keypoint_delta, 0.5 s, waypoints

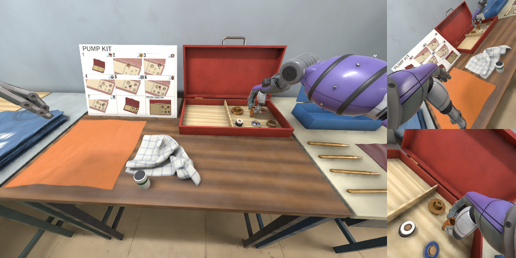R 265 307 483, 0 100 0, -13 0 99, 17, tips 16 33 123, 23 64 125, 6 66 125, -10 43 55. L -356 163 186, 0 100 0, -47 0 -89, 96, tips 15 12 123, 21 -106 124, 4 -106 125, -13 -107 122. Base. Head 3 41. Camera 1158, 0 66 75, 100 0 0

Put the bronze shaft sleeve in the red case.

R500515499498499516502499485t501523491i498490497m500485493r500500500 L501500501500499500499500500 B500500500
